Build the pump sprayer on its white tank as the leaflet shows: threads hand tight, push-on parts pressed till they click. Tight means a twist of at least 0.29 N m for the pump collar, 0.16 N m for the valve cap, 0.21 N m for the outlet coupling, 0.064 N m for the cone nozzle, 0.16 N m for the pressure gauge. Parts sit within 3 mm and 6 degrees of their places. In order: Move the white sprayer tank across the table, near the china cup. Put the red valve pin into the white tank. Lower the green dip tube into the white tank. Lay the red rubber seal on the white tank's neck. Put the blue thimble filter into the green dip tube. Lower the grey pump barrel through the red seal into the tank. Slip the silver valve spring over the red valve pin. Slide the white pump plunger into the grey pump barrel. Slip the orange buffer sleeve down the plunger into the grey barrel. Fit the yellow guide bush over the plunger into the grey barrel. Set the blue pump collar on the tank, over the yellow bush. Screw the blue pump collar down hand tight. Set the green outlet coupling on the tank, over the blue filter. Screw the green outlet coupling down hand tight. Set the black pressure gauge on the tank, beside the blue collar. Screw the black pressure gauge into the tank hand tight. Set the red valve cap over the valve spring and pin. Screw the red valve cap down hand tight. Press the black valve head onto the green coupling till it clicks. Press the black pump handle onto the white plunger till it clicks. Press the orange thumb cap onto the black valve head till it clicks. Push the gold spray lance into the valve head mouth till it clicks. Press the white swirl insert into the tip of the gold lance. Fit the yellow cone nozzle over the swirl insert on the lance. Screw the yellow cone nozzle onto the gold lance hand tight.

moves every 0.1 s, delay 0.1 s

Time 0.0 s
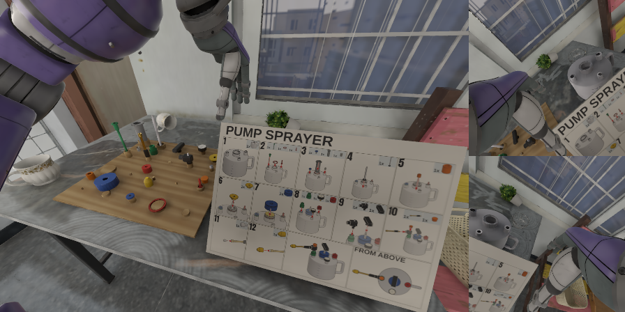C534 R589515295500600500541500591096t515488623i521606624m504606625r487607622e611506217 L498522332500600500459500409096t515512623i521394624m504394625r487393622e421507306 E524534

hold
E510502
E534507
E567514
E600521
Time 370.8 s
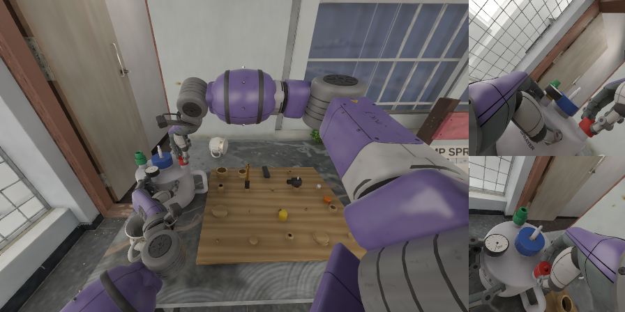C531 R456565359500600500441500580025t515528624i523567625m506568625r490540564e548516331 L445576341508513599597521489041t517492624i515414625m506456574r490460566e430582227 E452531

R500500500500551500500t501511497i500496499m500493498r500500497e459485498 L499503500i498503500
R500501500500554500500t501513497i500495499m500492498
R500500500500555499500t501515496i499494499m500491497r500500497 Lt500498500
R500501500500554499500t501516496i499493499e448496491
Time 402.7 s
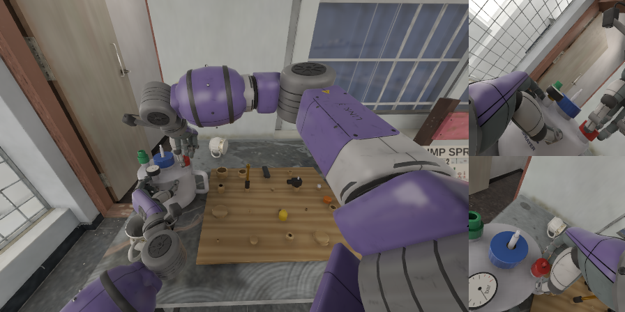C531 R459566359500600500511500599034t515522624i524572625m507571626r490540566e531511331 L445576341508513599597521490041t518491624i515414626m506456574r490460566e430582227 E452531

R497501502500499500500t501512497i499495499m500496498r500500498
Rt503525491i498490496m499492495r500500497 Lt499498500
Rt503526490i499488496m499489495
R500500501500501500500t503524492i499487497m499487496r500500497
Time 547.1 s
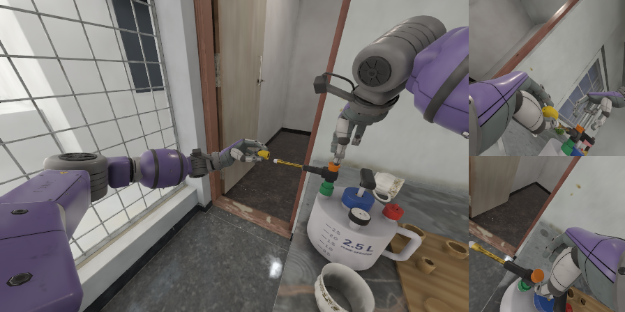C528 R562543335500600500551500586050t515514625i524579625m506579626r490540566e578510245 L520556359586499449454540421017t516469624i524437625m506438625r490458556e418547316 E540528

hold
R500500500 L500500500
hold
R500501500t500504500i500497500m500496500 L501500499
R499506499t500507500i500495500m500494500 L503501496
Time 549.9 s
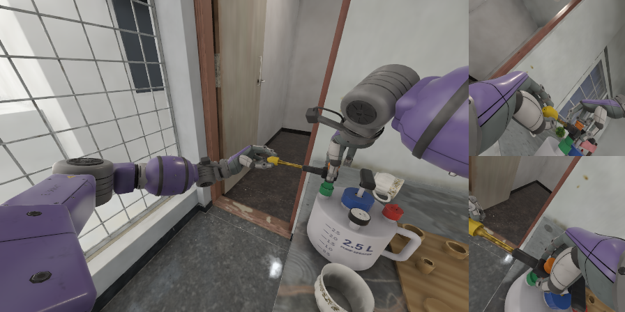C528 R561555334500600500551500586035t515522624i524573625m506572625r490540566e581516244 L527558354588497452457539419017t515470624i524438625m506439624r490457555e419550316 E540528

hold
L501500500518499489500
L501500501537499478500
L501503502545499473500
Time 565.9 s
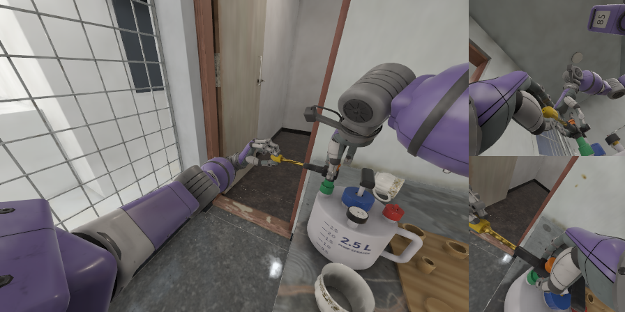C528 R561555335500600500553500585035t515522624i524573625m506572625r490540566e580516245 L530557357583498445503600502018t515471624i523438625m506439625r490457556e475560321 E540528

Lt500499500i500501500m500501500
Lt500501500i500499500m500499500
Lt500501500i500498500m500498500
Lt500501500i500498500m500497500
Lt500502500i500497500m500497500
Lt500505500i500494500m500494500r500501503
Lr500502506
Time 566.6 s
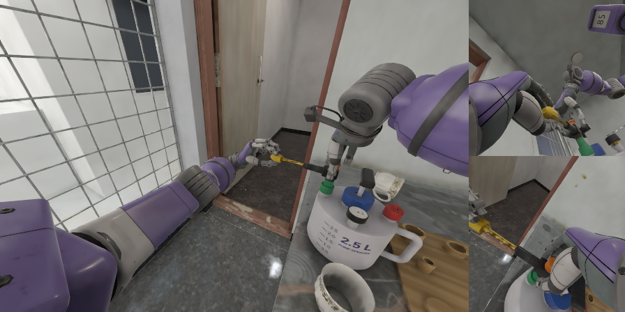C528 R561555335500600500553500585035t515522624i524573625m506572625r490540566e580516245 L530557357583498445503600502023t515474625i524435626m506435625r490457556e475560321 E540528

L500501500t500501500r500503507
L501501499r500501506e504498500
Lr500500504e506497499
L500500501499500501500e492503501
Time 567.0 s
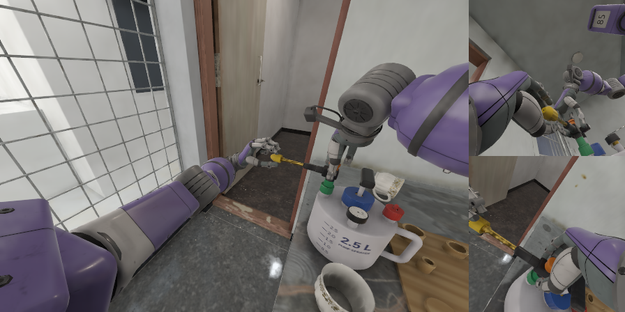C528 R561555335500600500553500585035t515522624i524573625m506572625r490540566e580516245 L530557356583498445503600502031t515476625i524430625m506431625r490460564e476559321 E540528

L499501503494500504500e465512503
L500502502490500506500
L500502500488500507500r500500501
L500500500489500507500
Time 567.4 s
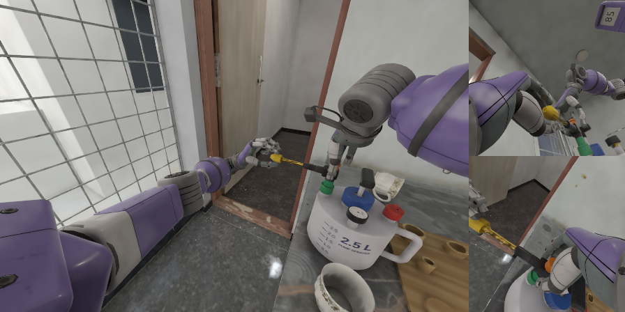C528 R561555335500600500553500585035t515522624i524573625m506572625r490540566e580516245 L530557357583498445497600492031t515476625i524430625m506430625r490460565e461564322 E540528

L500500500488500508500
L500500500480500513500
L499500500474500517500
L499501500472500519500
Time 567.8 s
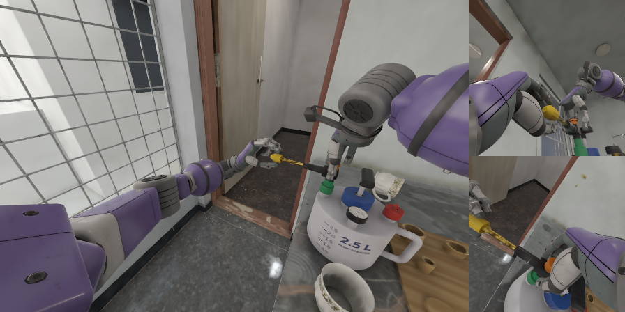C528 R561555335500600500553500585035t515522624i524573625m506572625r490540566e580516245 L530557357583498445480592466031t515476625i524430625m506430625r490460566e444564321 E540528

L499501500471500519500
L499500500470501520500
L499500499471501520500
L499499499472500519500
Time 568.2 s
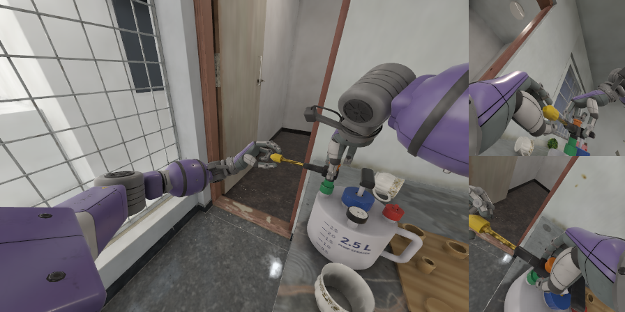C528 R561555335500600500553500585035t515522624i524573625m506572625r490540566e580516245 L530558357583498445458564435031t515476625i524430625m506430625r490460566e432559319 E540528

L499500500471500520500
L499500500472500519500e483471499
L499499500474500517500
L499499500485500510500
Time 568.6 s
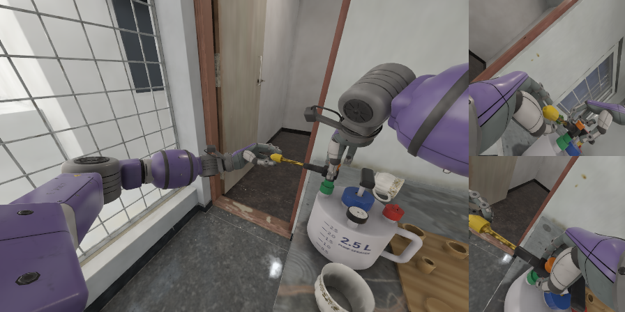C528 R561555335500600500553500585035t515522624i524573625m506572625r490540566e580516245 L530558357583498445446517418031t515476625i524430625m506430625r490460566e422548318 E540528

hold
hold
hold
hold
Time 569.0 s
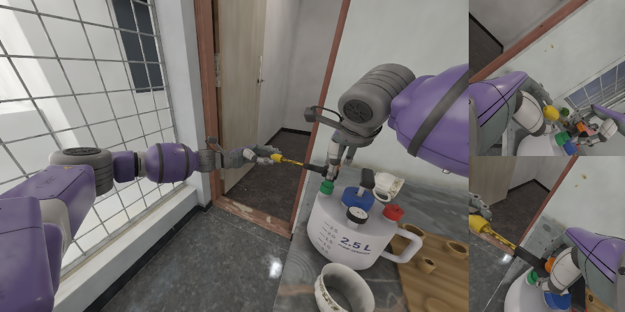C528 R561555335500600500553500585035t515522624i524573625m506572625r490540566e580516245 L530558357584498445445501416031t515476625i524430625m506430625r490460566e420545318 E540528

L500500500
R501500500500501500500
R501500501500503500500
R501500501500503500500
R501500501500502500500
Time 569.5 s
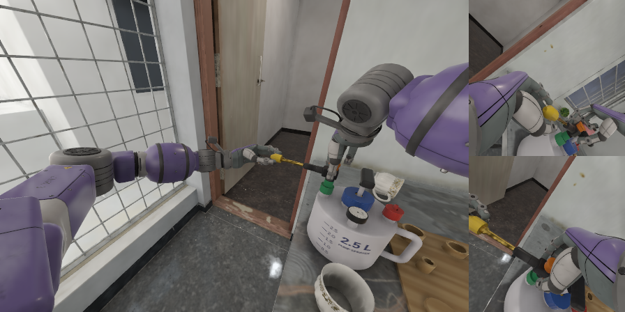C528 R562555335500600500555500584035t515522624i524573625m506572625r490540566e580516246 L530558357584498445445501416031t515476625i524430625m506430625r490460566e420545318 E540528

hold
R500500500500501500500 L500500500499500501500
R500500500 L501500500494500504500
L502499501490500507500
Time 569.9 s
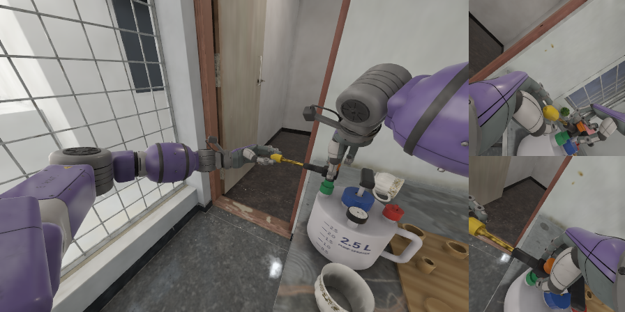C528 R562555335500600500557500582035t515522624i524573625m506572625r490540566e579516246 L530558357584498445445497416031t515476625i524430625m506430625r490460566e420544318 E540528

L502499501488501509500
L502499501489501508500e502481503
L501500502493500505500
L500500501497500503500
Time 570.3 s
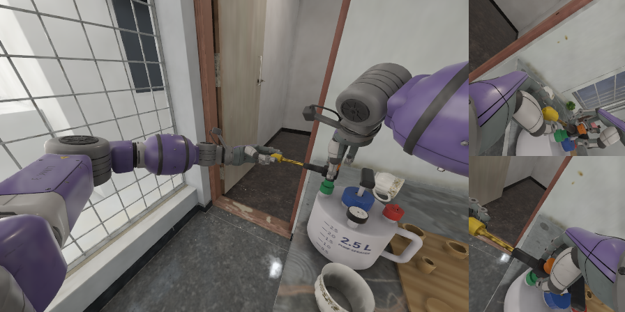C528 R562555335500600500557500582035t515522624i524573625m506572625r490540566e579515246 L531557357583498445446479419031t515476625i524430625m506430625r490460566e420538319 E540528

L500501500499500501500
L500499500
hold
L500500500
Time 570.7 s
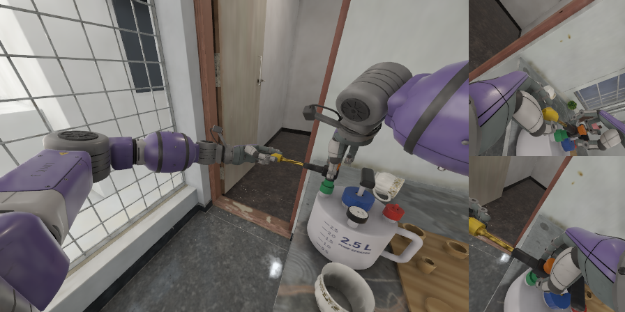C528 R562555335500600500557500582035t515522624i524573625m506572625r490540566e579515246 L531557357583499445446477419031t515476625i524430625m506430625r490460566e421536319 E540528

Lt500496500i500504500m500503500
L500500500501501500500t500494500i500505500m500504500
Lt500494500i500506500m500504501
L500500500500501500500t500501500i500505500m500504501
Lt500498500i500501500m501500500
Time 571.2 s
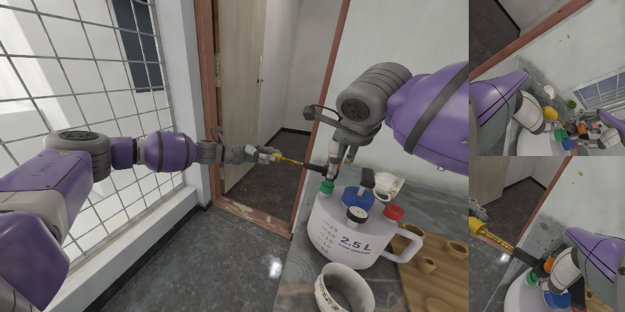C528 R562555335500600500557500582035t515522624i524573625m506572625r490540566e579515246 L531557357583499444445478419023t515472625i524435626m506434625r490460566e421536319 E540528

Lt501491498i499503499m500502499r500500499
L500500500503500498500t501486496i499505498m500504497r500500497
L500500501515500489500t501493498i499504499m500502499
L501501501528500480500t501492498i499506499m500504499r500500497e507523501
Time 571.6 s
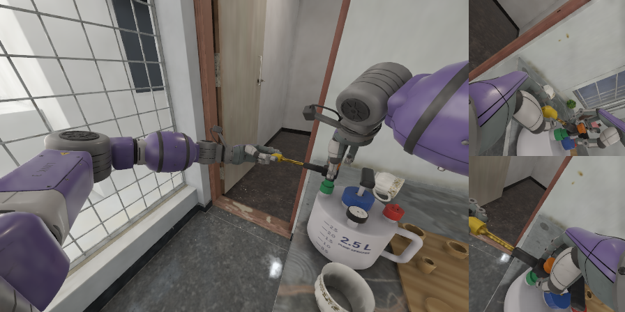C528 R562555335500600500557500582035t515522624i524573625m506572625r490540566e579515246 L531557357582499443444484419019t515469624i524436625m506436625r490459564e422539319 E540528

L501501501537499475500t500490498i499507498m500505499r500500497
L501500501541499471500t500488496i499508497m500506498
L501500502543499469500t500485496i499508498r500500497
L501500502543499469500t500484495i499508498m500506498r500499497
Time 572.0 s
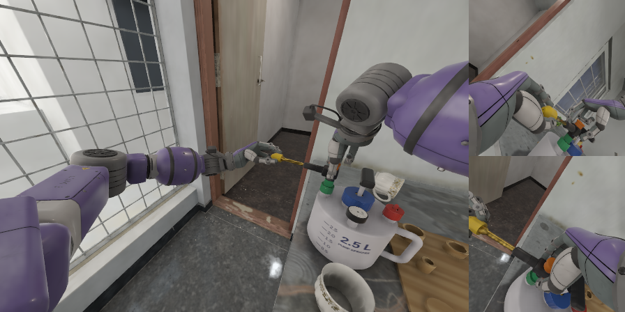C528 R562555335500600500557500582035t515522624i524573625m506572625r490540566e579515246 L531557357582500443448541425018t515470624i524437625m506437625r490459561e428549321 E540528

L500500501541499471500t500483495i499509498e552524506
L500501500534500476500m499506497r500499497
L501500499520500486500t500485495
Lt501486496i498508497r500499498
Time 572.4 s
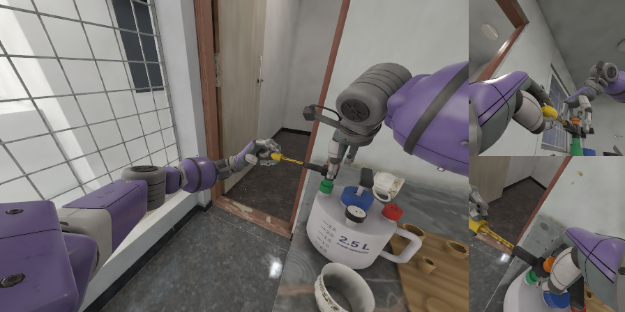C528 R562555335500600500557500582035t515522624i524573625m506572625r490540566e579515246 L531557358583499444480593468017t515469624i524437626m506437625r490458557e450560323 E540528

Lt500490497i498506498m500504499
Lt500492498i499505498m501503499r500499499
L500500500t500493498i499504499
Lt500497500i500502500m500501500
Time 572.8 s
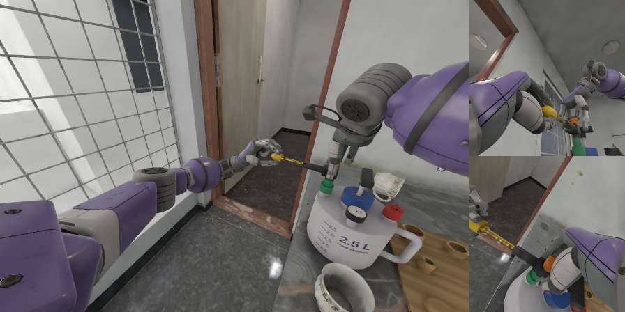C528 R562555335500600500557500582035t515522624i524573625m506572625r490540566e579515246 L531557358583499444481594470018t515469624i524437625m506436625r490457556e451560323 E540528

L500500500501500499500t501500500i500499500m499500500r500501501
L500500500500500500500t500501500m499499500
Lt500501500i500498500m500498500
Lt500502500i500498500m500497500
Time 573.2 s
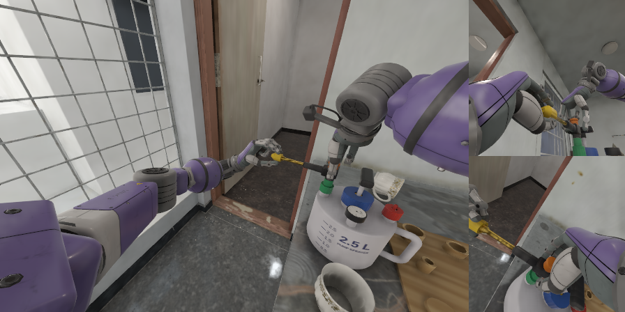C528 R562555335500600500557500582035t515522624i524573625m506572625r490540566e579515246 L531557358583499444481594471021t515471625i524436626m505435625r490458556e451560323 E540528

L500500500499500501500t500505500i500494500m500495500r500500501
L500500500492500505500i500495500r500501505
L500500500484500511500i500497500m501498500r500501505
L500500500480501514500r500501506
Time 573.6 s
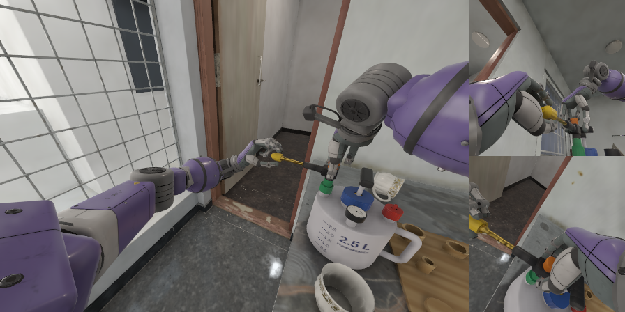C528 R562555335500600500557500582035t515522624i524573625m506572625r490540566e579515246 L531557358583499444476590463031t515476625i524430626m506430625r490459559e445559323 E540528

L499501500477501515500r500501505
L499501500477500516500
L499500500477500517500
L500500499477500516500
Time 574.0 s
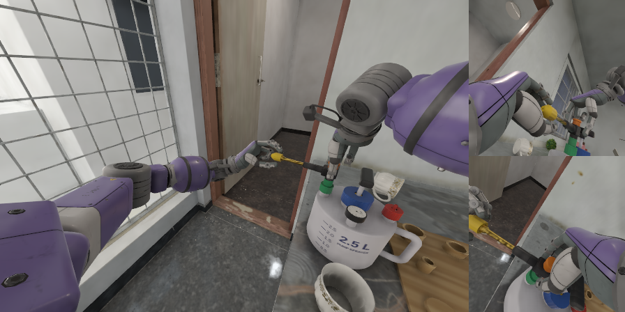C528 R562555335500600500557500582035t515522624i524573625m506572625r490540566e579515246 L531558358582498443459568439031t515476625i524430626m507430625r490460565e435555322 E540528

L500500499477500516500r500500501
L499500499477500516500e481477497
L499500500478500516500
L499499500477500516500
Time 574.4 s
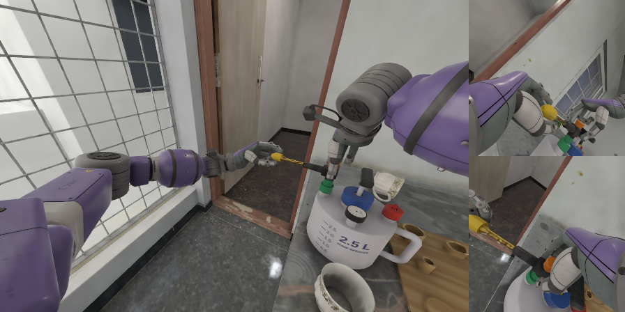C528 R562555335500600500557500582035t515522624i524573625m506572625r490540566e579515246 L531558357582498443447531421031t515476625i524430626m507430625r490460566e426547320 E540528

L499499499477501516500
L499499499479501515500
L499499500481500514500
L499500501489500508500
